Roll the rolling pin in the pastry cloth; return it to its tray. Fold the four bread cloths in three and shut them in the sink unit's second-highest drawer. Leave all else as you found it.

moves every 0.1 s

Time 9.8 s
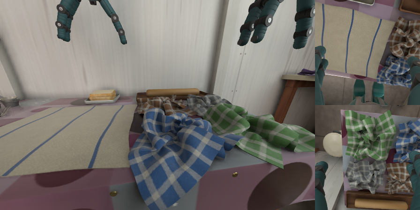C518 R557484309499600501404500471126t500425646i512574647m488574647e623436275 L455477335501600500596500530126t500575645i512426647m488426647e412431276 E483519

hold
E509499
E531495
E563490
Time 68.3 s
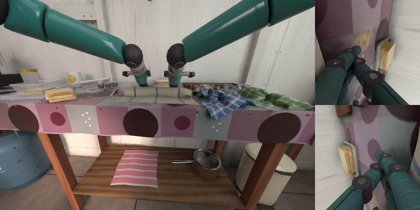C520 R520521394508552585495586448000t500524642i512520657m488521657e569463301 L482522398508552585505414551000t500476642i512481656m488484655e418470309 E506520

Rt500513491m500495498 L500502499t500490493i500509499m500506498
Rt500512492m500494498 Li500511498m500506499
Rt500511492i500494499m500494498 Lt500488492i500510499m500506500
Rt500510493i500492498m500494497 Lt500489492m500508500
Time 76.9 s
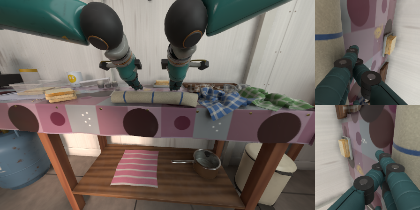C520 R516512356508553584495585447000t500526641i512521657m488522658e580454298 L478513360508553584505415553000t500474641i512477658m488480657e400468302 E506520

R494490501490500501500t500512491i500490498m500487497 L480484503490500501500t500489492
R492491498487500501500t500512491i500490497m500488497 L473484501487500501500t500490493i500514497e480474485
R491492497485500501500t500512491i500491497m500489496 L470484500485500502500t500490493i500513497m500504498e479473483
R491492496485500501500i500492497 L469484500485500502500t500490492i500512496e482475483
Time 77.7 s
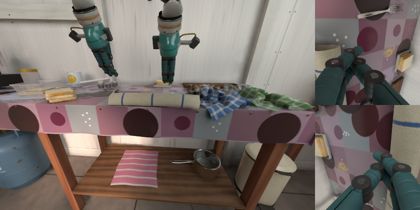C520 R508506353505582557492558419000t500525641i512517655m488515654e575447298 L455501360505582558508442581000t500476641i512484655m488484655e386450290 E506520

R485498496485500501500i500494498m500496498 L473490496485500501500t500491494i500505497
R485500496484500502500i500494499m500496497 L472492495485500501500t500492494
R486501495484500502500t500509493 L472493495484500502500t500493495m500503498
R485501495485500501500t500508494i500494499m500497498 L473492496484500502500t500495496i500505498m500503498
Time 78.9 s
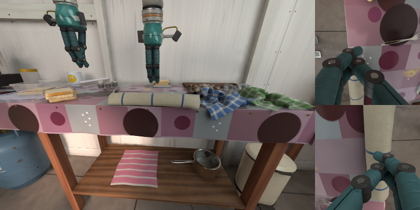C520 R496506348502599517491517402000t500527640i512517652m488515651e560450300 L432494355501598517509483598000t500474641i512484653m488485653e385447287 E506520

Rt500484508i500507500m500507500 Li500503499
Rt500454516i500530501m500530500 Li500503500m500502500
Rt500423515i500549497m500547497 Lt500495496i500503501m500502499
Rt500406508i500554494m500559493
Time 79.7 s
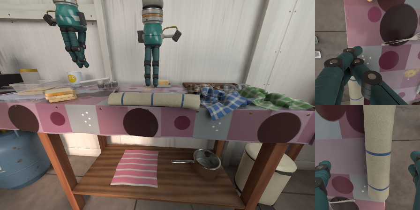C520 R496506348502598517491517402126t500429648i512576646m488575644e560450300 L432494355501598517509483598000t500475641i512484654m488485653e385447287 E506520

Rt500495498m500500501 Li500501499m500504500
Ri500499501m500499501 Lt500514507i500489500m500491501
Rm500499501 Lt500543514i500466499m500466499
Lt500574513i500453496m500452496
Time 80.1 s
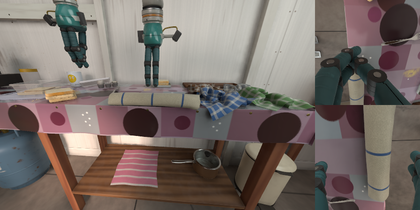C520 R496506348502598517491517402126t500424646i512575646m488575645e560450300 L432494355501598517509483598000t500488647i512472655m488475654e385447287 E506520

Rm500499501 Lt500598506i500448495m500446495
Li500462491m500460491
Lt500535490i500480493m500479493
Rt500501500i500499500 Lt500513494i500491496m500491496
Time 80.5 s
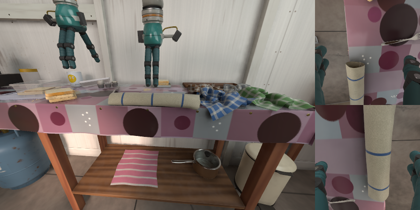C520 R496506348502598517491517402126t500424646i512575646m488574646e560450300 L432494355501598517509483598126t500572648i512426647m488426646e385447287 E506520

hold
R500501499t500506499i500494500m500493500
R500504499t500512500i500488500m500487501 Lt500501500i500501500
R500507498i500488500m500488500 Lm500501500
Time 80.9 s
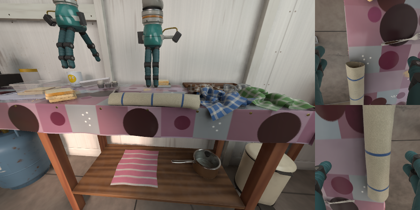C520 R496507348502598517491517402114t500433646i512565647m488565647e560450300 L432494355501598517509483598126t500576646i512425646m488424646e385447288 E506520

R500510495t500510500i500489500m500489500 Lm500501501
R500512493t500507500i500489500m500489500
R499514493t500506500i500490500m500490500
R499514494t500505500i500496500m500496500e502502500
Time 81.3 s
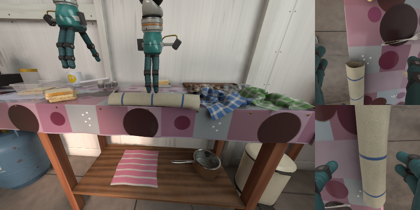C520 R496513345502598517491517402093t500443646i512552647m488552647e561453301 L432494355501598517509483598126t500576646i512426646m488425647e385447287 E506520

R500514496t500506500i500496500m500497500 Lt500499499m500501500
R500513498t500501500i500496500m500496500
R500515499t500496500i500500499m500500499
R500513501t500503500i500499500m500499500 Li500500501
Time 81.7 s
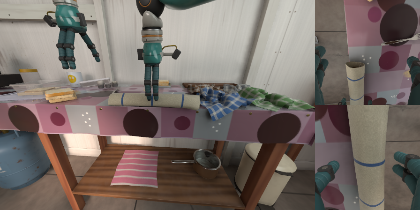C520 R496519344502598517491517402090t500443646i512550647m488550647e561455301 L432495355501598517509483598126t500575645i512426646m488426647e385447287 E506520

R500513501t500512500i500492500m500492500
R500513502t500502499i500499500m500499500
R500513502t500501499i500501500m500501500 Li500501500
R500512501
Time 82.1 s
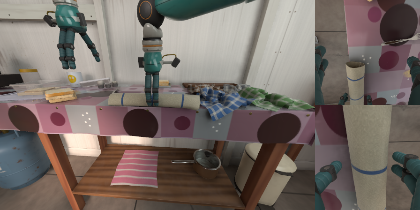C520 R496524345502598517491517402082t500449646i512548647m488548647e561458301 L432495355501598517509483598126t500575645i512426647m488426647e385447287 E506520

R500510501
R500506501
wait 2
R500500500t500502500i500499500m500499500
Rt500505500i500495500m500495500
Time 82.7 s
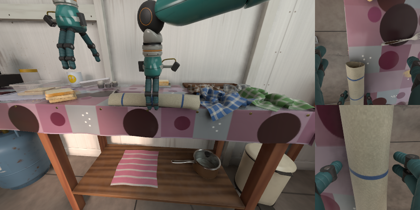C520 R496527345502598517491517402083t500449645i512549647m488549647e561460301 L432495355501598517509482598126t500575645i512426647m488426647e385447287 E506520

hold
Ri500495500m500495500
Rt500502500i500495500m500495500
Ri500495500m500495500
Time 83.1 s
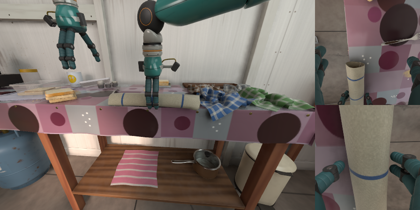C520 R496527345502598517491517402073t500454645i512544647m488544647e561460301 L432495355501598517509483598126t500575645i512426647m488426647e385447287 E506520

Rt500502500i500495500m500495500
Rt500505500i500495500m500495500
Rt500505500i500495500m500495500
Rt500505500i500495500m500495500
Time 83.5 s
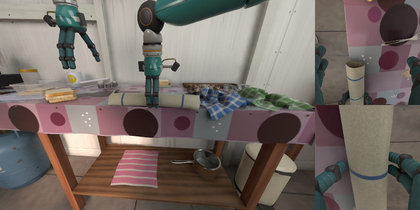C520 R496527345502598517491517402062t500458645i512538647m488538647e561460301 L432495355501598517509483598126t500575645i512426647m488426647e385447287 E506520

Rt500505500i500495500m500495500
Rt500505500i500495500m500495500
Rt500505500i500495500m500495500
Rt500505500i500495500m500495500
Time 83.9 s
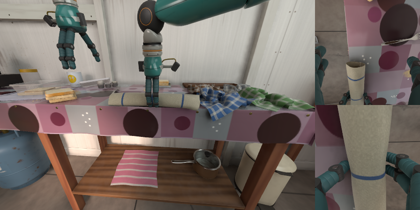C520 R496527345502598517491517402052t500464645i512533647m488533647e561460301 L432495355501598517509483598126t500575645i512426647m488426647e385447287 E506520

Rt500505500i500495500m500495500
Rt500505500i500495500m500495500
Rt500505500i500495500m500495500
Rt500505500i500494500m500495500
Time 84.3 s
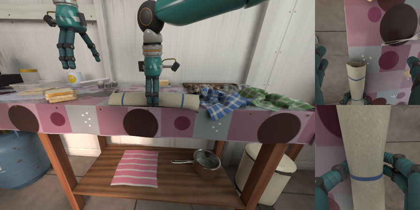C520 R496527345502598517491517402043t500468646i512528647m488528647e561460301 L432495355501598517509483598126t500575645i512426647m488426647e385447287 E506520

Rt500505500m500494500
Rt500501499i500493499m500494499
Rt500501499i500493499m500493499
Ri500498499m500493499
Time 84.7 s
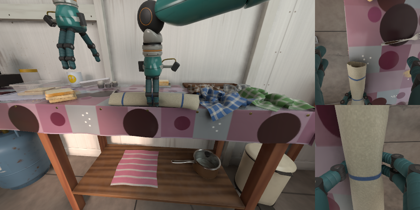C520 R496527345502599517491517402043t500466646i512526647m488526647e561460301 L432495355501598517509483598126t500575645i512426647m488426647e385447287 E506520

Rt500501499m500493499
Rt500501500
Rt500510498i500492498m500492497
Rt500524494i500482495m500482494
Rt500536486i500473490m500473489
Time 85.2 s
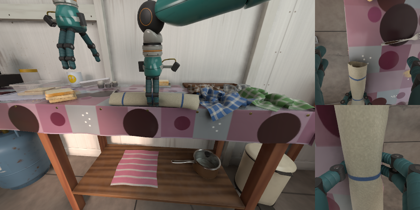C520 R496527345502598517491517402042t500466645i512525647m488524647e561460301 L432495355501598517509483598126t500575645i512426647m488426647e385447287 E506520

Rt500537485i500472489m500472488
hold
Rt500536486
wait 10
R500499500
hold
hold
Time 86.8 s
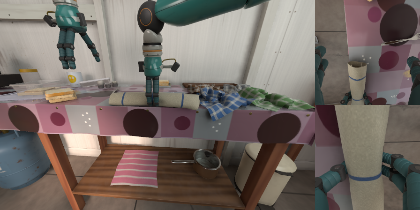C520 R496527345502599517491517402041t500467645i512525647m488525647e561460301 L432495355501598517509483598126t500575645i512426647m488426647e385447287 E506520

R500497500
R499495501
R498492502
R497490502
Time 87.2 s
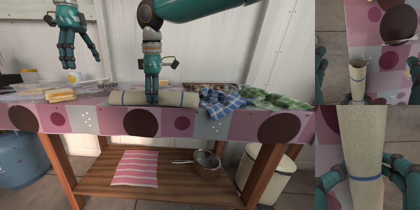C520 R495525346502599517491517402041t500467645i512525647m488525647e560460301 L432495355501598517509483598126t500575645i512426647m488426647e385447287 E506520

R497487502
R498486502
R499482504
R500478506
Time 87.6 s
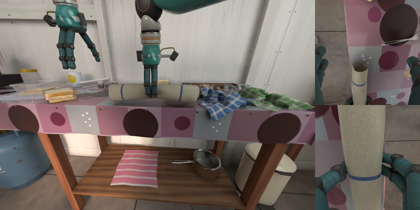C520 R494519347502599517491517402041t500467645i512525646m488525647e559457301 L432495355501598517509483598126t500575645i512426647m488426647e385447287 E506520

R500476507
R501476507e497487498
R500475507e495485498
R501476507
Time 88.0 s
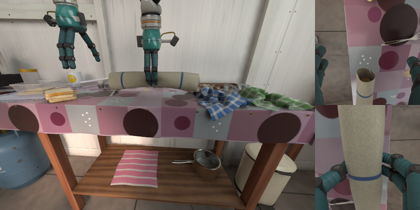C520 R495507351502599517491517402041t500467645i512525647m488525647e557451301 L432494355501598517509483598126t500575645i512426647m488426647e385447287 E506520

R500481505
R500486503
R500493502
hold
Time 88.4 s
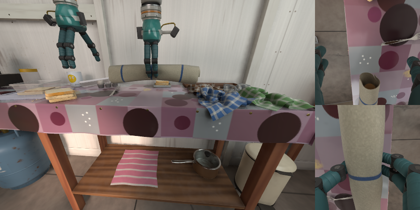C520 R495502352502599517491517402041t500467645i512525647m488525647e556448300 L432494355501598517509483598126t500575645i512426647m488426647e385447287 E506520

hold
hold
hold
hold
R501500500
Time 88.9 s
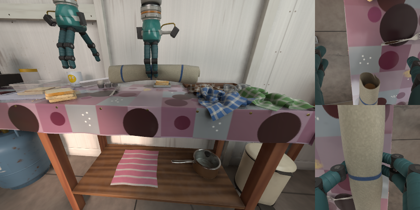C520 R495503352502599517491517402041t500467645i512525647m488525647e556449300 L432494355501598517509483598126t500575645i512426647m488426647e385447287 E506520

hold
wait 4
B501499500
B503498500
B504498500
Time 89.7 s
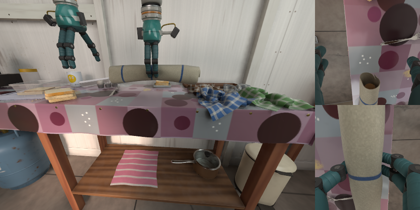C520 R495503352502599517491517402041t500467645i512525647m488525647e556449300 L432494355501598517509482598126t500575645i512426647m488426647e385447288 E506520

B505498500
B505497500
B506496501
B507496501
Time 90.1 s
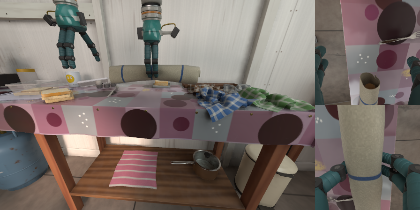C520 R495503352502599517491517402041t500467645i512525647m488525647e556449300 L432494355501598517509483598126t500575645i512426647m488426647e385447288 E506520

B508496500
B509495500
B509495500
B509495500
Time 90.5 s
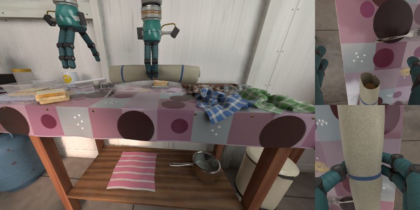C520 R495503352502599517491517402041t500467645i512525647m488525647e556449300 L432494355501598517509483598126t500575645i512426647m488426647e385447287 E506520

B509495500
B509495501
B508496501
B508496500
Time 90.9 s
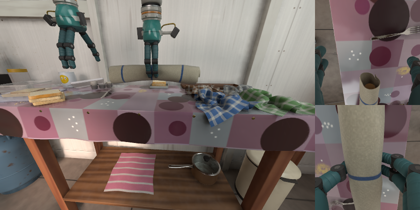C520 R495503352501599517491517402041t500467645i512525647m488525647e556449300 L432494355501598517509483598126t500575645i512426647m488426647e385447287 E506520

B507496500
B506496500
B505497500
B505498500
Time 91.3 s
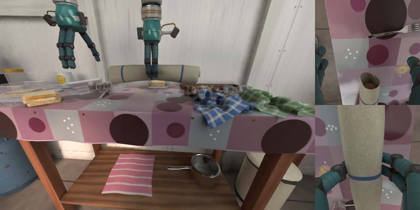C520 R495503352501599517491517402041t500467645i512525647m488525647e556449300 L432494355501598517509483598126t500575645i512426647m488426647e385447287 E506520

B504498500
hold
hold
B501500501
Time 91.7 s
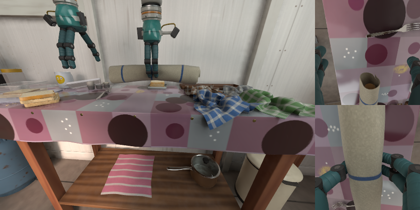C520 R495503352501599517491517402041t500467645i512525647m488525647e556449300 L432494355501598517509483598126t500575645i512426647m488426647e385447287 E506520

B502499501
B503498500
B504498500
B505497500
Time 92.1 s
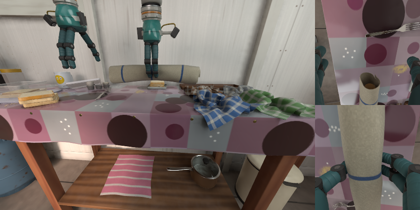C520 R495503352502599517491517402041t500467645i512525647m488525647e556449300 L432494355501598517509483598126t500575645i512426647m488426647e385447287 E506520

B506496500
B507496500
B508496500
B509495500
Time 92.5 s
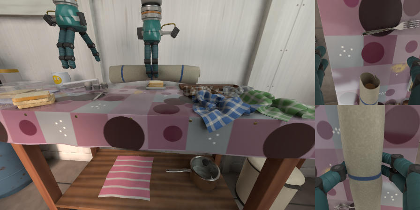C520 R495503352502599517491517402041t500467645i512525647m488525647e556449300 L432494355501598517509483598126t500575645i512426647m488426647e385447287 E506520

B509495501
B509495501
B509495500
B509495500
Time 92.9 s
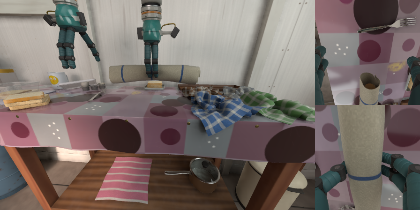C520 R495503352502599517491517402041t500467645i512525647m488525647e556449301 L432494355501598517509483598126t500575645i512426647m488426647e385447288 E506520

B508496500
B508496501
B507496501
B506496500
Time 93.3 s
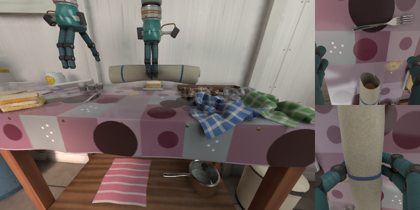C520 R495503352502599517491517402041t500467645i512525647m488525647e556449300 L432494355501598517509483598126t500575645i512426647m488426647e385447287 E506520

B505497500
B504498500
B503499500
B502499500
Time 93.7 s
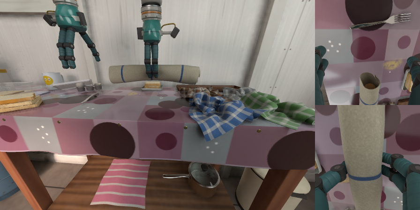C520 R495503352502599517491517402041t500467645i512525647m488525647e556449300 L432494355501598517509483598126t500575645i512426647m488426647e385447288 E506520

hold
B501499500
B502499500
B503498500
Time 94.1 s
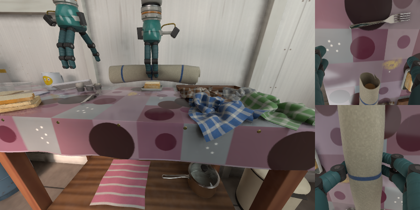C520 R495503352502599517491517402041t500467645i512525647m488525647e556449300 L432494355501598517509482598126t500575645i512426647m488426647e385447288 E506520

B505498500
L500500500 B506497500
B507496500
B507496501
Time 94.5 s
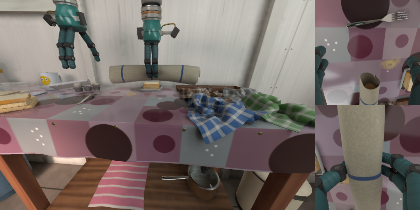C520 R495503352502599517491517402041t500467645i512525647m488525647e556449301 L432494355501598517509483598126t500575645i512426647m488426647e385447288 E506520

B508496501
B508495500
B509495500
B509495500
